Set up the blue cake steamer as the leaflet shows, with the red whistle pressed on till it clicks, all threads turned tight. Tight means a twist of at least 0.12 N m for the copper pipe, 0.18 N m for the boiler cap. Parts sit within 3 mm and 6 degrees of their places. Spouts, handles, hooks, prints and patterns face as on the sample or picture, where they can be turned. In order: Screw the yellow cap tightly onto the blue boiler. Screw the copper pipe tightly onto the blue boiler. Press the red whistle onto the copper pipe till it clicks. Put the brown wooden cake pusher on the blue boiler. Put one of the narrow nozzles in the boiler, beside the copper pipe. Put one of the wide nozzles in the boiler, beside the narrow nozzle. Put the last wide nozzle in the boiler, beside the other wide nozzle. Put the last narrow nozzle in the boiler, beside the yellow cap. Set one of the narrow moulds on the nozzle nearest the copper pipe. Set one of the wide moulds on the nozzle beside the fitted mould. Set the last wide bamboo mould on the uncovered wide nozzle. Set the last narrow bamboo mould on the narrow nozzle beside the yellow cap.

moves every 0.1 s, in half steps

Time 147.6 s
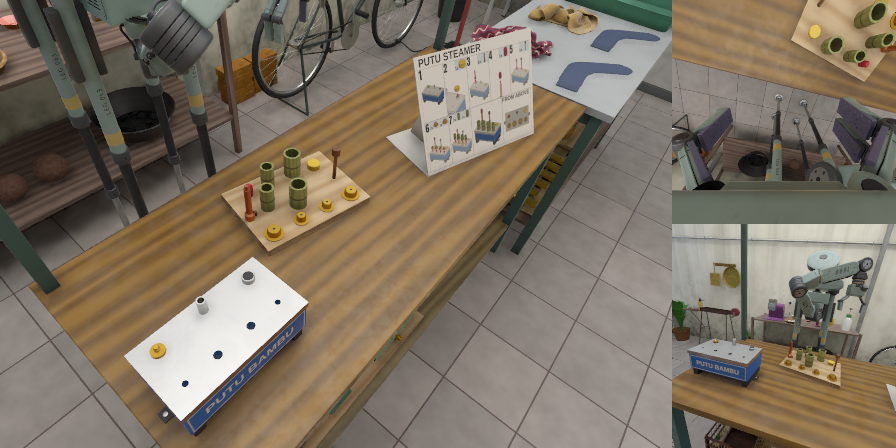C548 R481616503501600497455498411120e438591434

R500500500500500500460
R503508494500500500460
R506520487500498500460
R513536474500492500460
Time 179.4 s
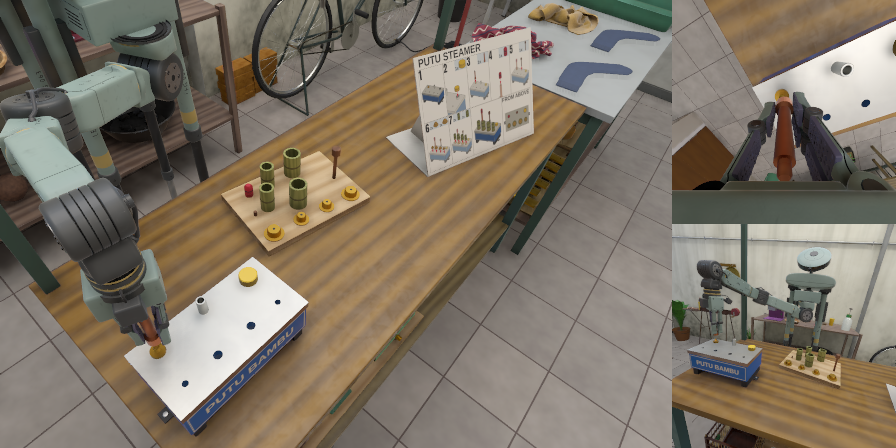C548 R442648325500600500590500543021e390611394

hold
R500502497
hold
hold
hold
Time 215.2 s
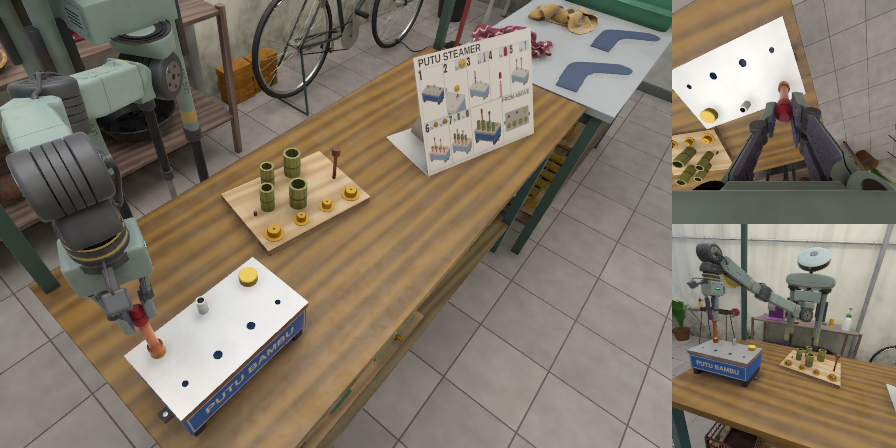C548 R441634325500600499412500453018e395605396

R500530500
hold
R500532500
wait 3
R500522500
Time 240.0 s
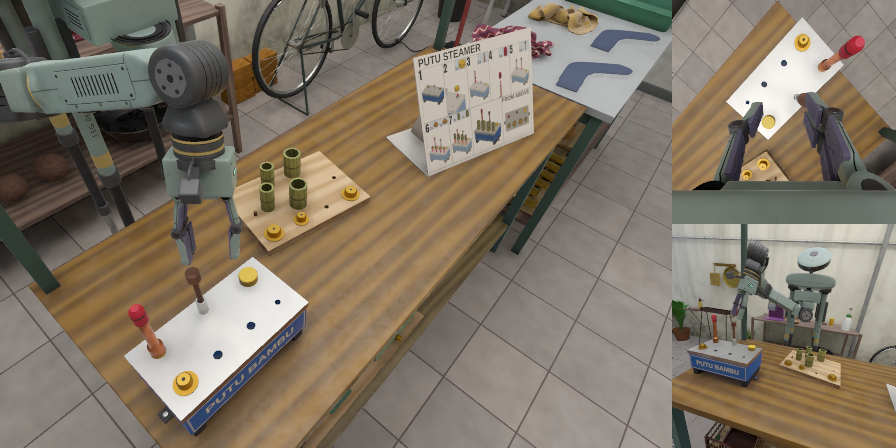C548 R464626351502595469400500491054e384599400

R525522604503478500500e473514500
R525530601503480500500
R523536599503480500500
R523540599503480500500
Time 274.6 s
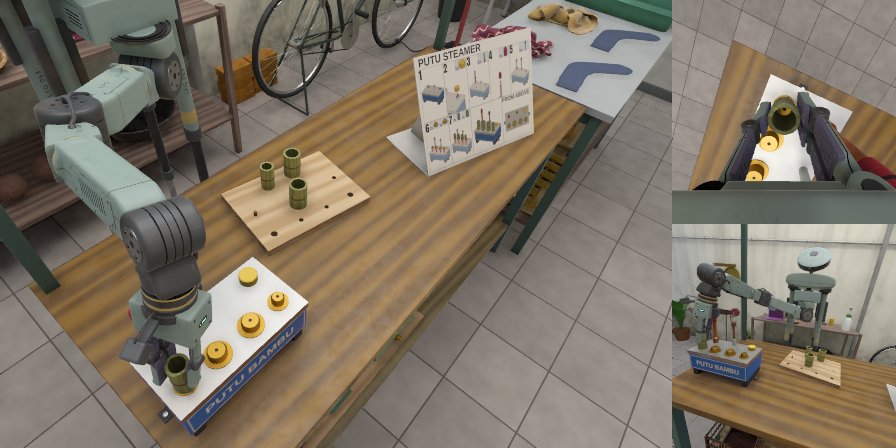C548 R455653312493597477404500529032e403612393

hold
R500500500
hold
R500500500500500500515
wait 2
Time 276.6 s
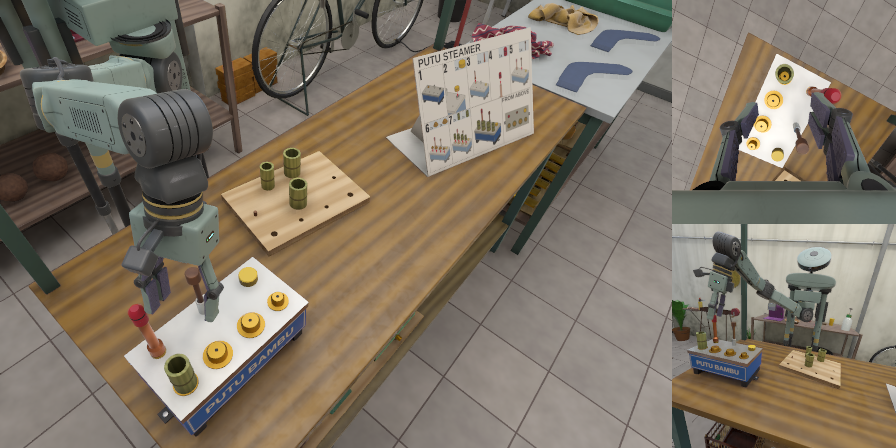C548 R460626327494597476403500523066e400599398

R529496599500470500500
R529512602500468500500
R530522598500468500500
R530528595500468500500
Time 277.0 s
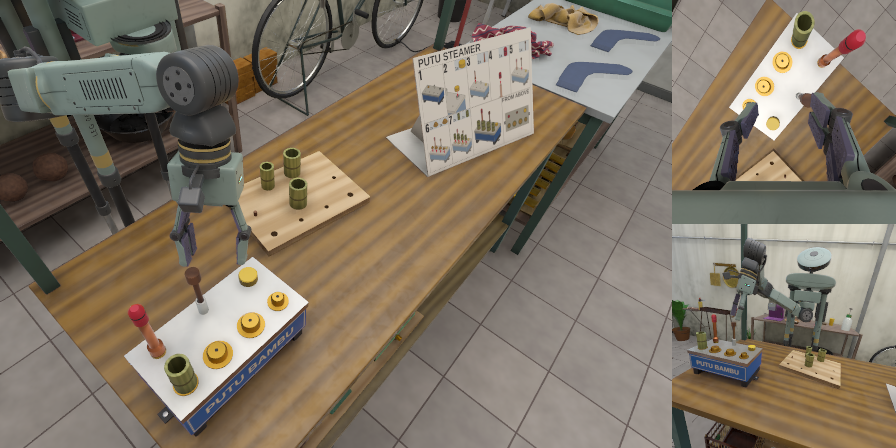C548 R466627349499596473400500501066e388598400

R530534598500468500500
R527538595501468499500
R528542594501468499500
R528544594499468499500e488526492
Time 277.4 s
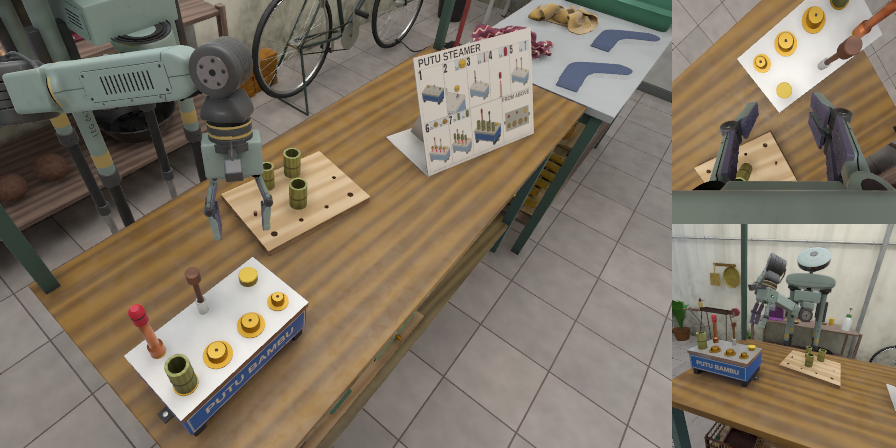C548 R472635370506596472403500477066e382601400

R528544594499468499500
R527544592501468499500
R528544594501468499500
R530542592500468500500
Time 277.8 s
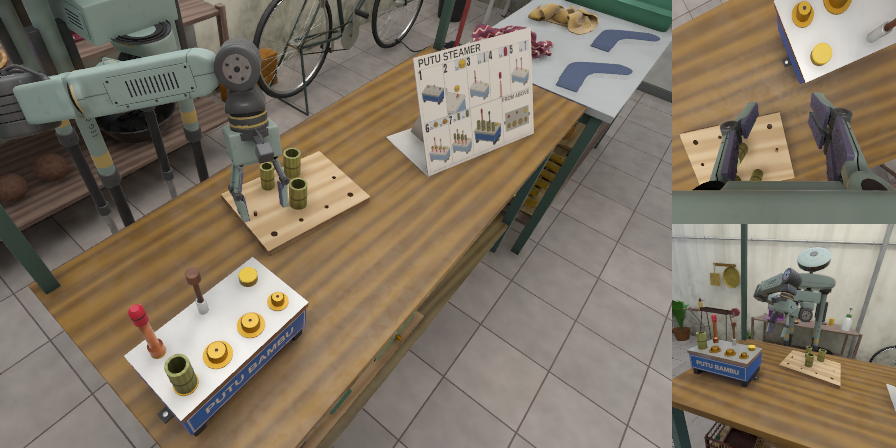C548 R478644390514595473411500454066e382606398

R528544594500468500500
R528544594500468497500
R527542592500468497500
R527542592501470499500
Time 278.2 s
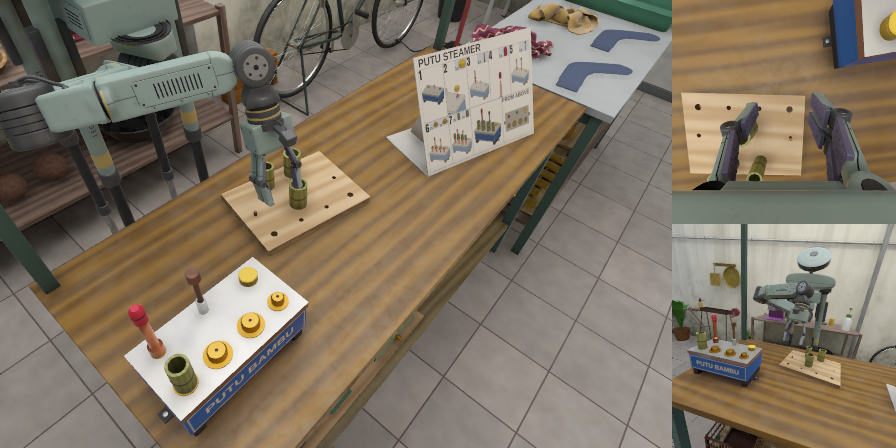C548 R484654410521595476425500434066e387609396

R527542589501472499500e543518488
R524540584500480500500e550512489
R520532573500490500500
R515522552501494499500
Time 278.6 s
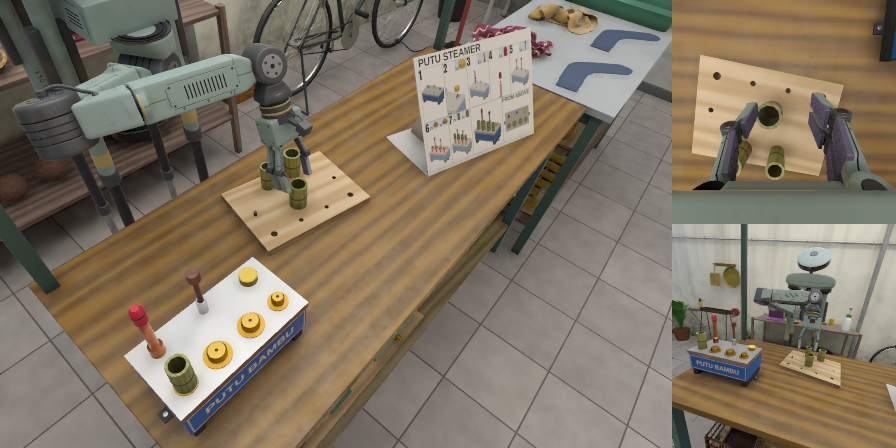C548 R489662429524595479435499424066e398610394

R510516534501498499500
R504508517
hold
hold
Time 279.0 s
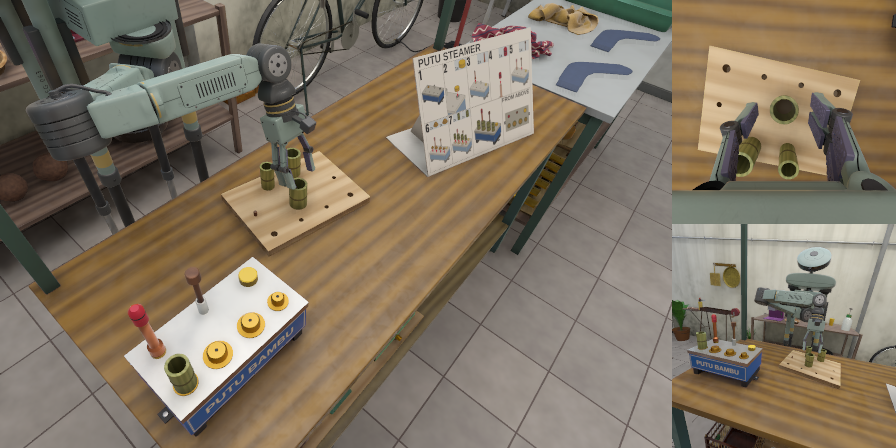C548 R490664433525595479436500423066e401610394

hold
hold
R501512499
R501524499
R501536501
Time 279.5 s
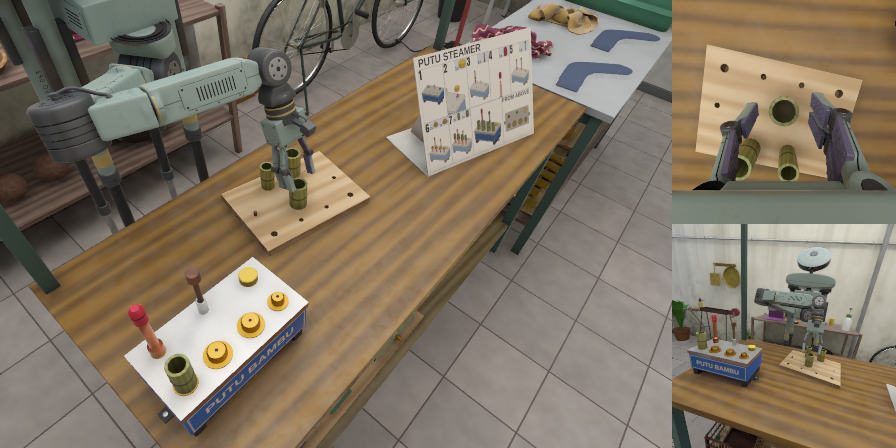C548 R491667433525595479436500423066e401611393

R499544501
R500542500
R500534500500500500473
R500522500
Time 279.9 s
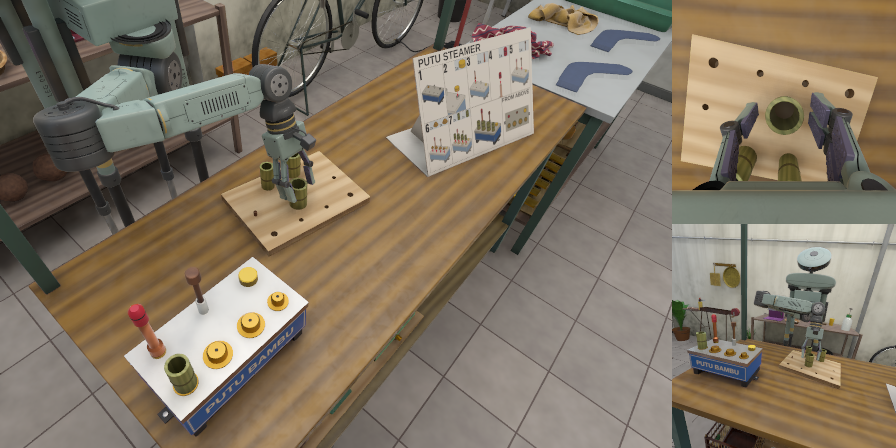C548 R491676433525595479436500423066e402615393

R500514500
R500508500
R500504500
hold
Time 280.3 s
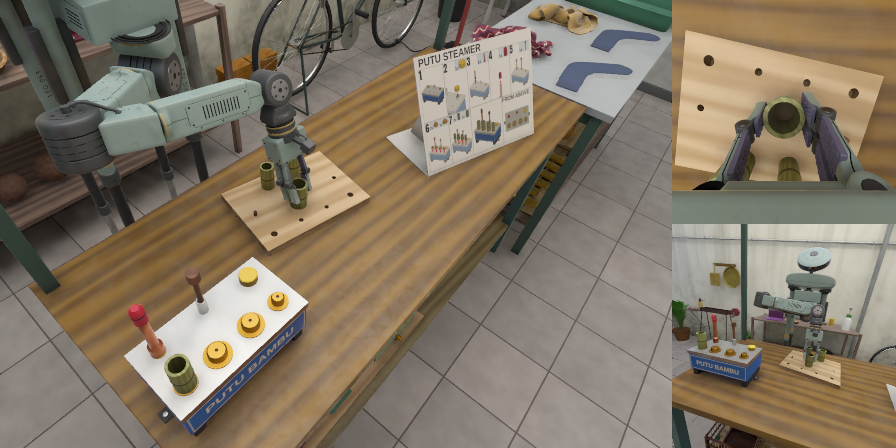C548 R491678433525595479436500423043e403616392

hold
R498486496
R497468489500500500494
R493450469500504500500
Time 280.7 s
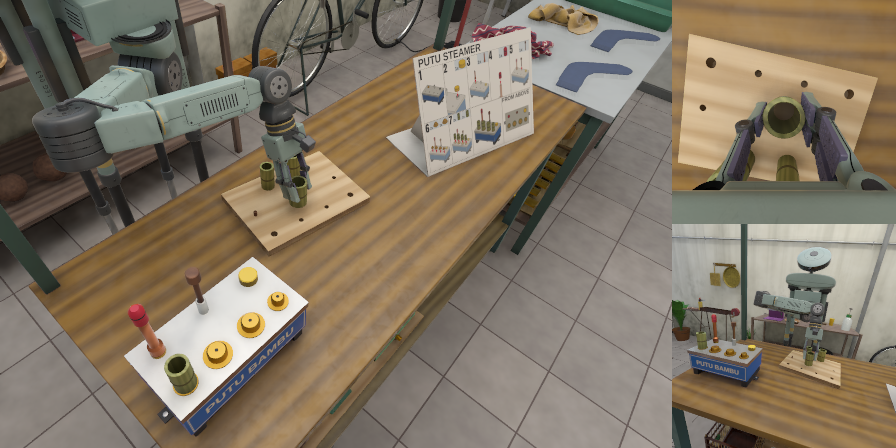C548 R490674432525595479436500423042e401614393

R489440447500510500500
R484436426500516500500
R479438416500522500500
R479442413499526501500
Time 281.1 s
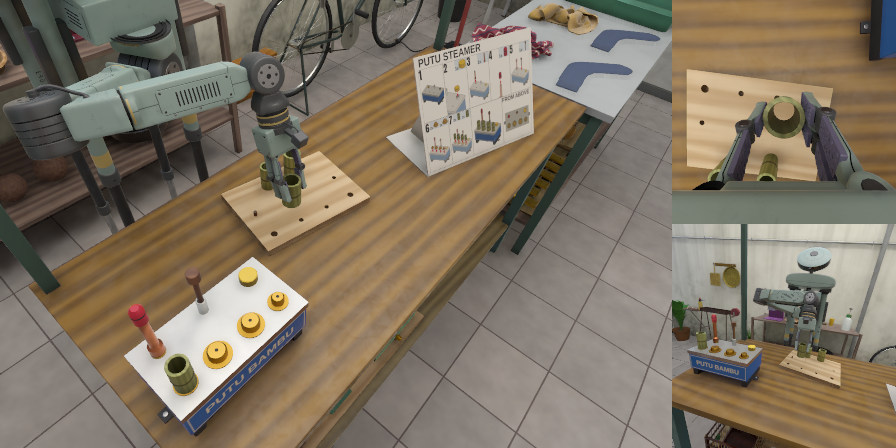C548 R488663420523595478430501429042e391610394

R480442409499526501500
R480446409500526500500e472488510
R479446408499526499500e478488510
R479446410497526500500e485480511
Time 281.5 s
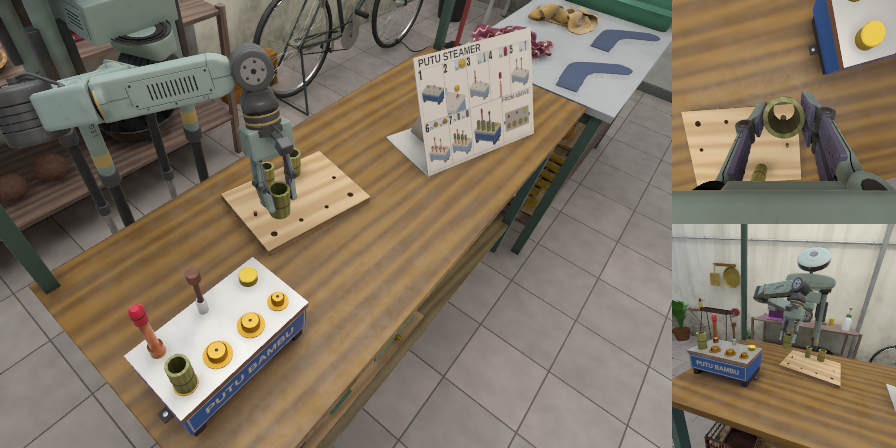C548 R482649397518595473416501446042e384607397

R479444410499526501500e491476510
R479444408499528501500e496476510
R479444408499528499500
R479446408497528500500
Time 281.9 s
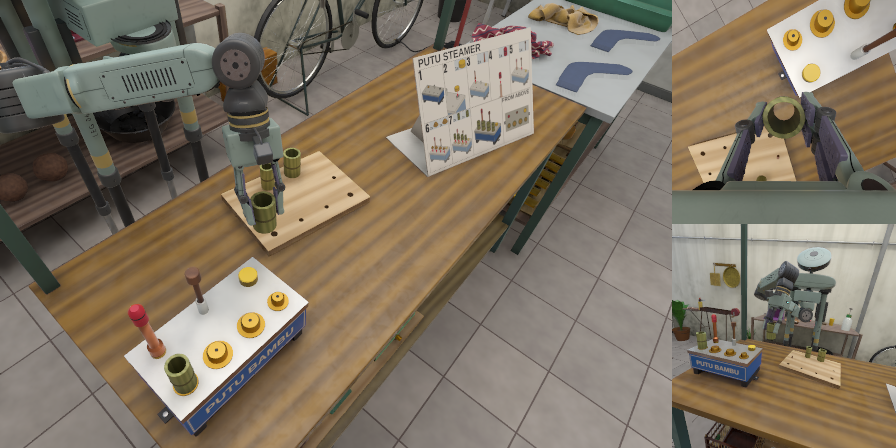C548 R478636377512595471406500465042e383602399

R480450409497526500500
R479454408497526500500
R477458403497526500500
R477464401499526501500
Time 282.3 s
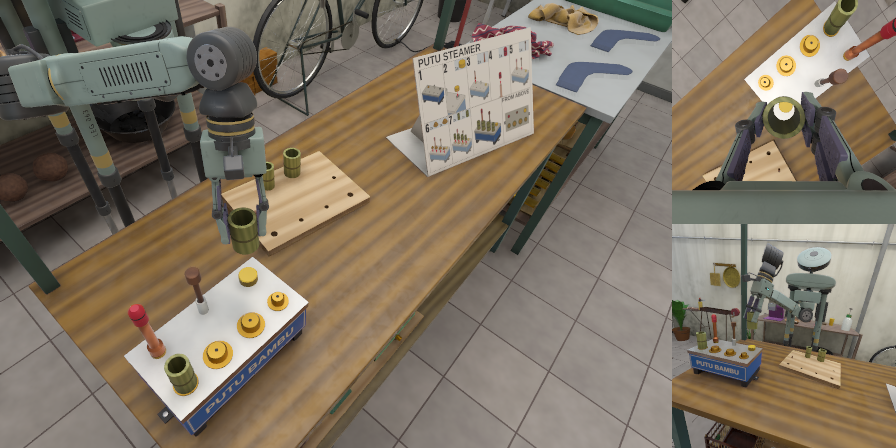C548 R473626357505595469401500484042e388597400

R478474399499526501500
R477492398497526500500
R477512401497526500500
R482544413497524500500
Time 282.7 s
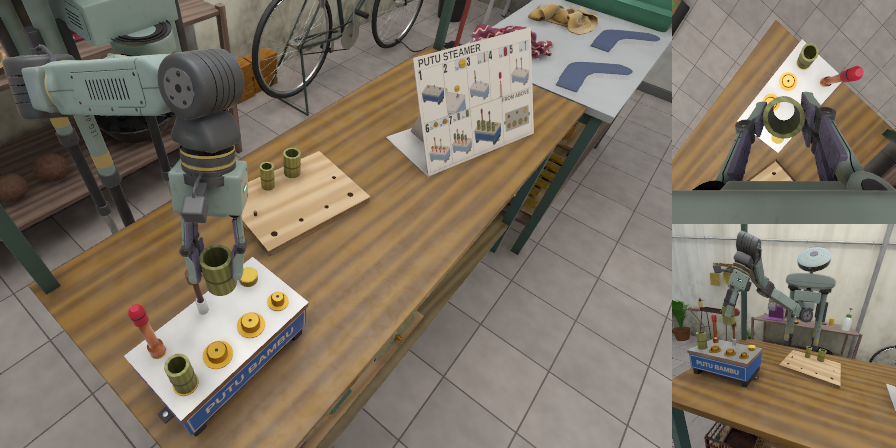C548 R467624335499595469400500504042e397597399

R487572431497522500500
R491586454497516500500
R495586473497510500500
R500564492
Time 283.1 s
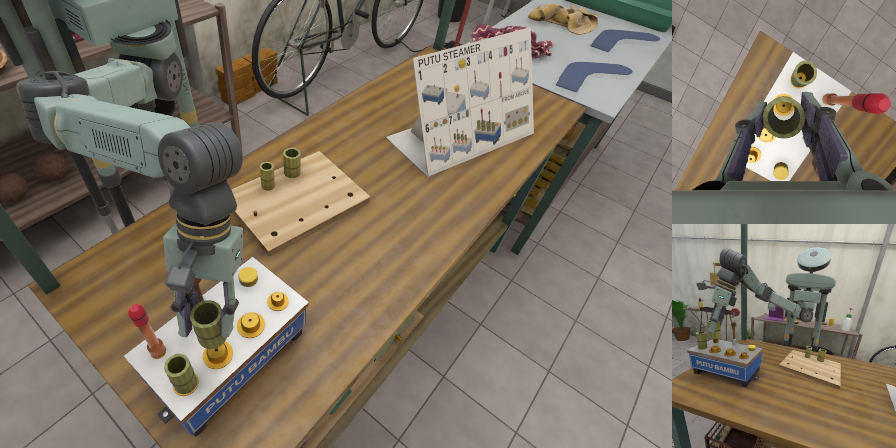C548 R465640324494595468401500517042e398605396

R501540499
R500522500
hold
hold
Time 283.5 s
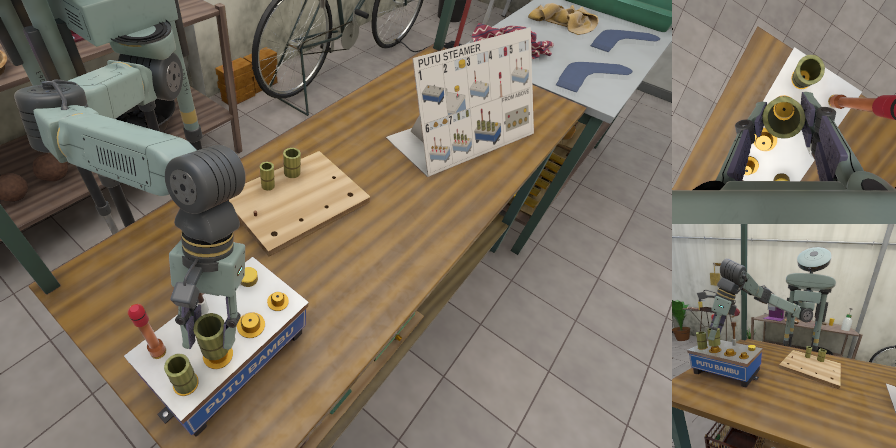C548 R465646324494594468401500517042e397607395

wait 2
R500504500
R500508500
R500514500
R500516500
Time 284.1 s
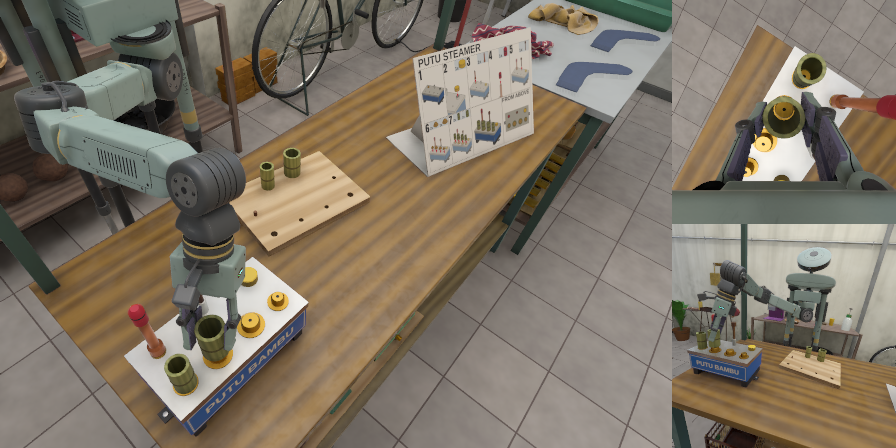C548 R465648324494594468401500517042e396608395

R500516500
R500516500
R500518500
R500516500
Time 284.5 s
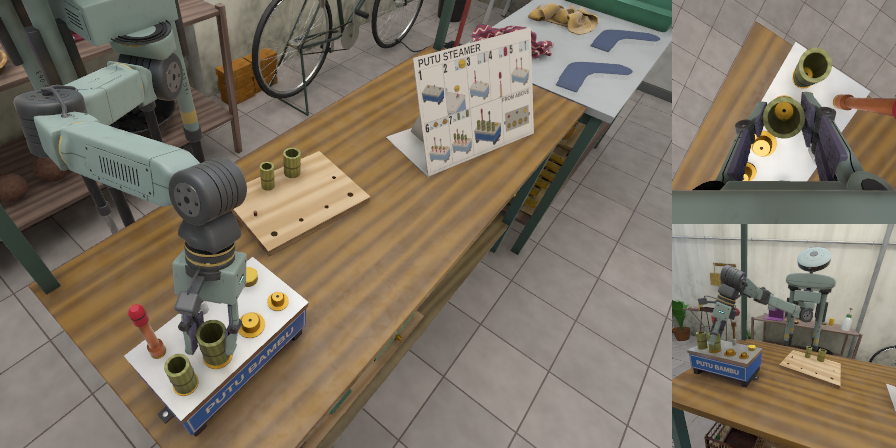C548 R465651324494594468401500517042e395610394

hold
R500502500
hold
hold
R500500500500500500515
